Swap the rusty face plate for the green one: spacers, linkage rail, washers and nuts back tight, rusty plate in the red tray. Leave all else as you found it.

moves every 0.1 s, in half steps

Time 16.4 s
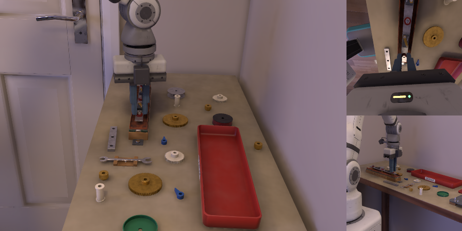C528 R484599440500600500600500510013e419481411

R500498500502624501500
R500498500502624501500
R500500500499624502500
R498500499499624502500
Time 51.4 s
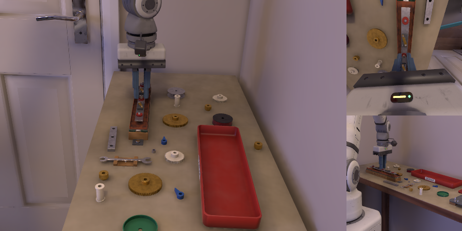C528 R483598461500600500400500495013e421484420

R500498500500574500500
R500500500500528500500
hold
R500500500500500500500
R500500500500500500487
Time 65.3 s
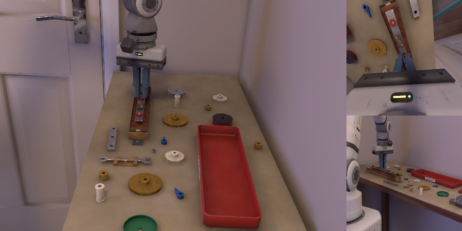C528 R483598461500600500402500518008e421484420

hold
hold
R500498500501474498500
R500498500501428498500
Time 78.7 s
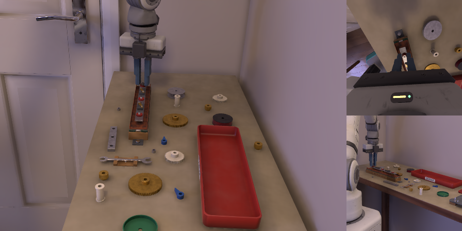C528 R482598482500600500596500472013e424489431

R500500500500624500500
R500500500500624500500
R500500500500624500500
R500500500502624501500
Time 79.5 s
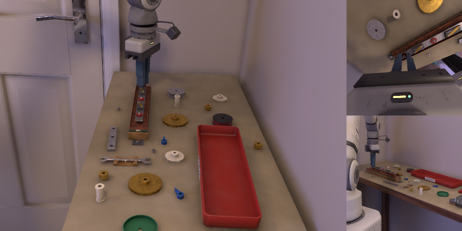C528 R482599482500600500462500408013e424490431

R498498499500624500500
R498498499500622500500
R500500500500622500500
R500500500500616500500
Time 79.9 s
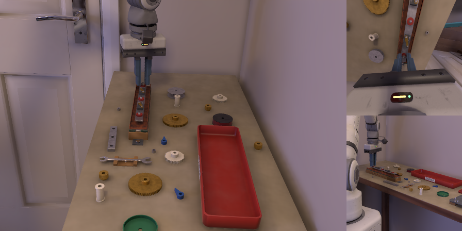C528 R482599482500600500402500482013e424489431

R500500500500576500500
hold
hold
hold
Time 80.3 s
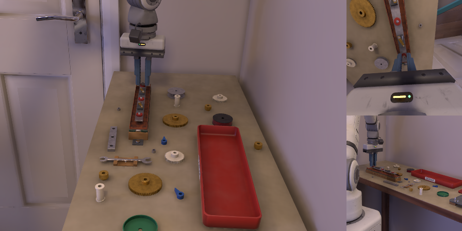C528 R482599482500600500400500505013e424489431

R500500500500494500487
R500500500500484500500
R500498500500462500500
R500498500500438500500
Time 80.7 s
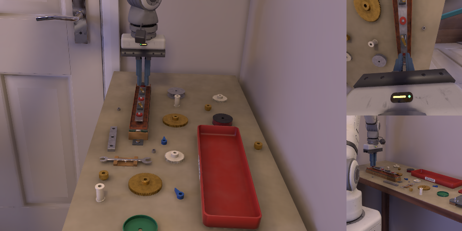C528 R482599482500600500401500485007e424489431

R500498500500410500500
R498498499500388500500
R498498499500378500500
R498498499500378500500
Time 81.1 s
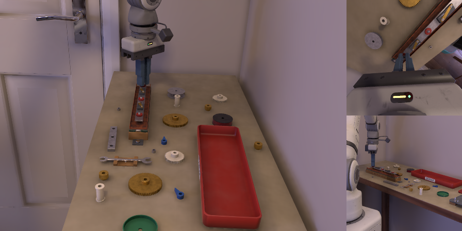C528 R482599482500600500442500419007e424489431

R498498499500376500500
R498498499500376500500
R498498499500376500500
R498498499500376500500
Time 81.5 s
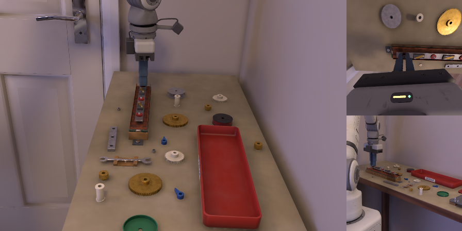C528 R482599482500600500527500404007e424489431

R498498499500376500500
R498498499500376500500
R498498499500376500500
R498498499500376500500
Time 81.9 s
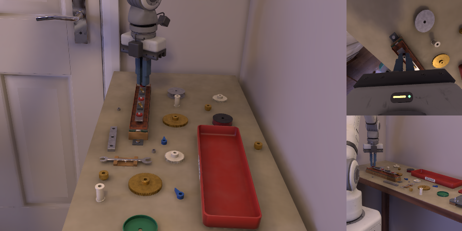C528 R482599482500600500592500461007e424489431

R498498499500376500500
R498498499500376500500
R498498499498378499500
R498498499498378499500
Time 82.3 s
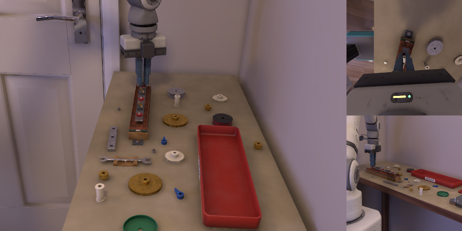C528 R482598482500600500588500547007e424489431

R498498499500376500500
R498498499500376500500
R498498499500376500500
R498498499500376500500
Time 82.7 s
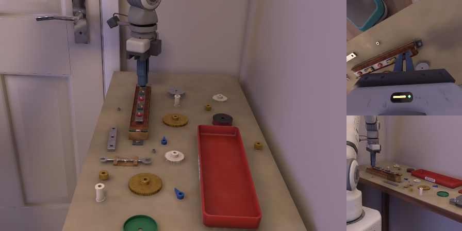C528 R482598482500600500519500598007e424489431

R500498500500376500500
R500498500500384500500
R500498500500426500500
R500498500500472500500
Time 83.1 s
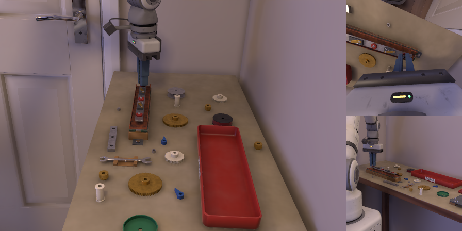C528 R482598482500600500454500589007e424489431

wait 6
R500496500
hold
hold
R500496500500504500510
R500496500500514500506
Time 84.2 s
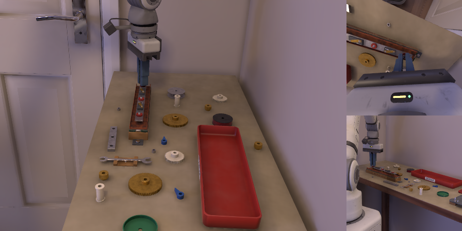C528 R482598482500600500455500589007e424489431

R500496500501538498500
R498498499500562500500
R498500499500590500500
R500502500500612500500
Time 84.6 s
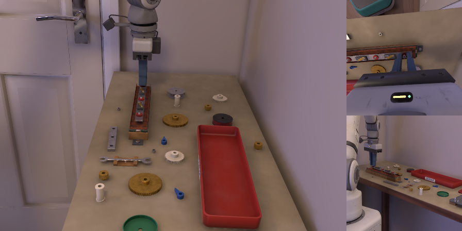C528 R482598482500600500507500600013e424489431

R500500500500622500500
R500500500500624500500
R500500500500624500500
R498500499500624500500
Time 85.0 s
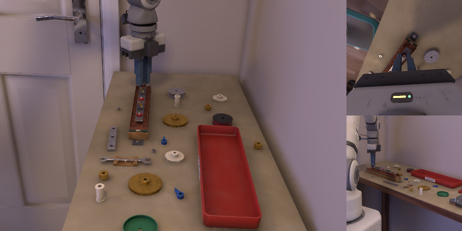C528 R482598482500600500582500557013e424489431

R498500499502624501500
R500500500502624501500
R500500500499624502500
R500498500499622502500
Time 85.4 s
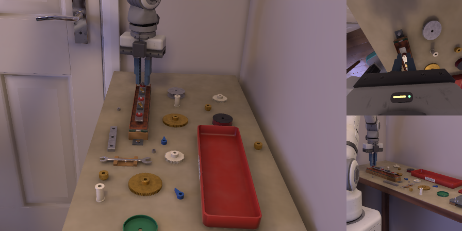C528 R482598482500600500596500472013e424489431

R500498500500622500500
R500498500500624500500
R500500500500624500500
R500500500500624500500
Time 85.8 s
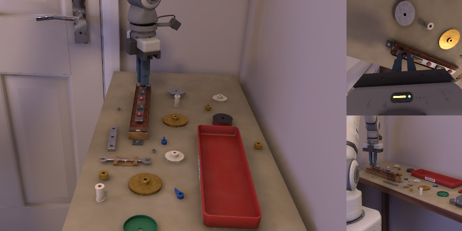C528 R482598482500600500549500413013e424489431

R498500499500624500500
R500500500502624501500
R500500500502624501500
R500500500500624500500
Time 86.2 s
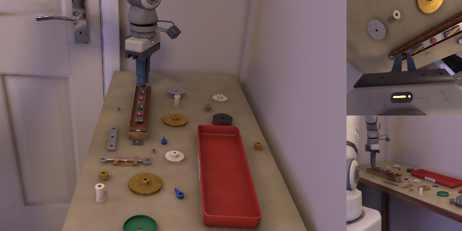C528 R482598482500600500462500407013e424489431

R500500500500624500500
R500500500500624500500
R500500500500624500500
R500498500500616500500
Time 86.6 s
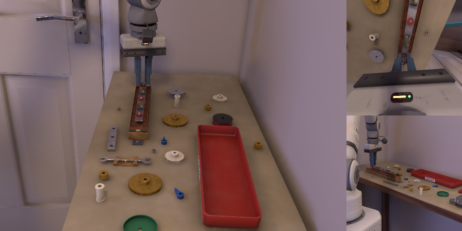C528 R482598482500600500402500482013e424489431

R500498500500574500500
R500500500500528500500
R498500499
hold
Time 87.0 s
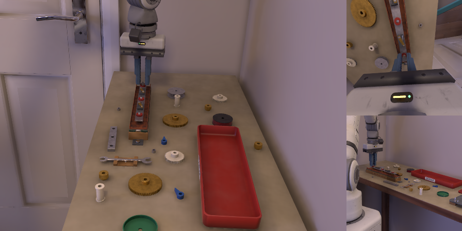C528 R482598482500600500400500504013e424489431

R500498500500498500487
R500500500500494500500
R500500500500486500500
R498500499500464500500
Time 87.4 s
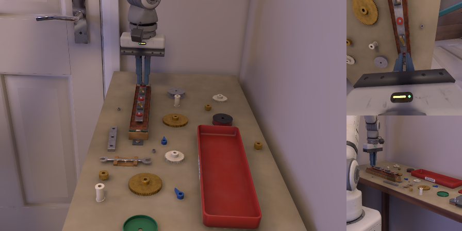C528 R482598482500600500400500500007e423489431

R498500499500438500500
R498500499500408500500
R498500499500388500500
R498500499500378500500
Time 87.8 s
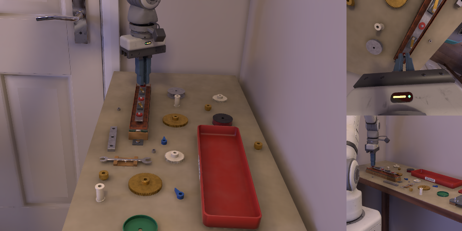C528 R482598482500600500425501434007e423489431

R498500499500376500500
R498500499500376500500
R498500499500378500500
R498500499498378499500
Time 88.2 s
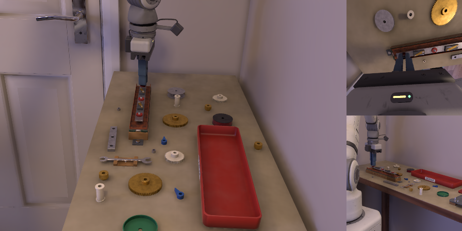C528 R482598482500600501504501400007e423489431

R498500499498376499500
R498500499498376499500
R498500499499376502500
R498500499499376502500
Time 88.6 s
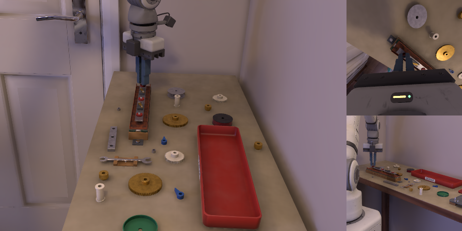C528 R482598482500600500581500441007e423489431

R498500499500376500500
R498500499500376500500
R498500499500376500500
R498500499500376500500
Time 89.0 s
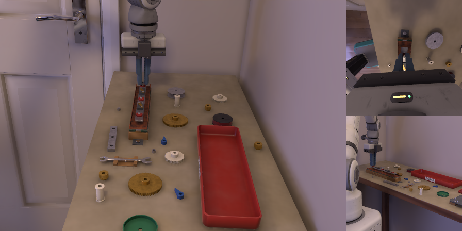C528 R482598482500600500597500526007e424489431

R498500499500376500500
R498500499499376497500
R498500499501376498500
R498500499500376500500
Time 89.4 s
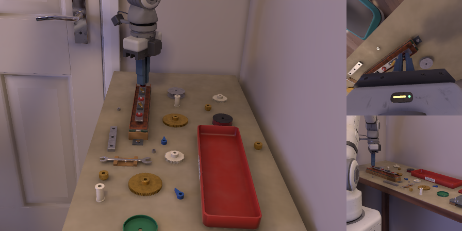C528 R482598482500600500540500592007e423489431

R498500499500376500500
R498500499500376500500
R498500499498384499500
R498500499500426500500
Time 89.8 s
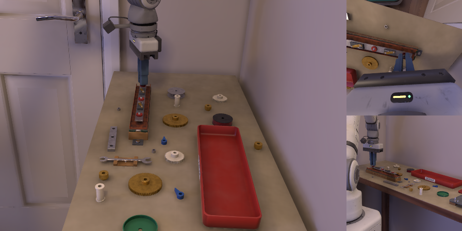C528 R482598482500600500465500594007e423489431

R498500499500472500500
hold
hold
R498500499500506500510
